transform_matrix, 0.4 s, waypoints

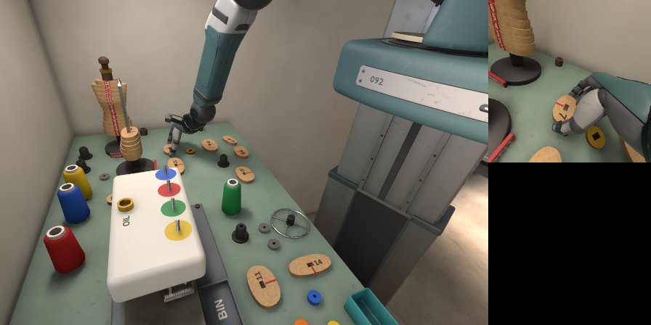R 163 -641 14, 39 -17 -91, -39 -92 0, 42, tips 16 8 124, 16 85 125, 6 44 71. Base. Camera 514 99 478, -59 -60 -54, -74 67 7
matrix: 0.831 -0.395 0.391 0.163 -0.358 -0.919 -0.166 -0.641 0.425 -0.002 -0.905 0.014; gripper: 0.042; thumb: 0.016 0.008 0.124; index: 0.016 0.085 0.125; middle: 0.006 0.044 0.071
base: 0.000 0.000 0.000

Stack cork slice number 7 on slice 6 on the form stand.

matrix: 0.933 -0.237 0.270 0.163 -0.225 -0.972 -0.072 -0.642 0.280 0.006 -0.960 0.015; gripper: 0.027; thumb: 0.016 0.012 0.124; index: 0.016 0.081 0.125; middle: 0.006 0.044 0.070
